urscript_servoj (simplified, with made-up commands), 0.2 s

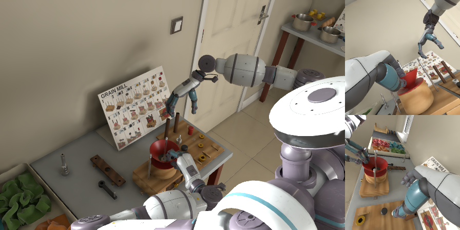R joints 92 62 -77 92 113 -62 -34, 696 -298 989, -21 12 -97, 51 86 0, 88, tips 21 3 154, 33 110 155, 9 112 155. L joints 80 28 -112 129 -45 -100 100, 535 -73 946, 79 -16 -59, -58 8 -81, 3, tips 21 -48 152, 27 -71 155, 6 -73 155. Torso joints 496. Base. Camera -22 675 1992, 47 -59 -65, -72 -69 11
right: servoj([1.6108, 1.0824, -1.3459, 1.6041, 1.9714, -1.0869, -0.5989])
right: rq_move(66)
right: set_thumb([0.021, 0.003, 0.154])
right: set_index([0.033, 0.110, 0.155])
right: set_middle([0.009, 0.112, 0.155])
left: servoj([1.3922, 0.4934, -1.9583, 2.2599, -0.7789, -1.7447, 1.7372])
left: rq_move(248)
left: set_thumb([0.021, -0.048, 0.152])
left: set_index([0.027, -0.071, 0.155])
left: set_middle([0.006, -0.073, 0.155])
set_torso([0.496])
set_base([0.000, 0.000, 0.0000])

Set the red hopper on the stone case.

right: servoj([1.6083, 1.0799, -1.3520, 1.6133, 1.9255, -1.0375, -0.5776])
right: rq_move(90)
right: set_thumb([0.021, 0.005, 0.153])
right: set_index([0.033, 0.100, 0.155])
right: set_middle([0.009, 0.102, 0.155])
left: servoj([1.3680, 0.5118, -1.8961, 2.3407, -0.7796, -1.7517, 1.6451])
left: rq_move(215)
left: set_thumb([0.022, -0.038, 0.152])
left: set_index([0.028, -0.079, 0.155])
left: set_middle([0.006, -0.081, 0.155])
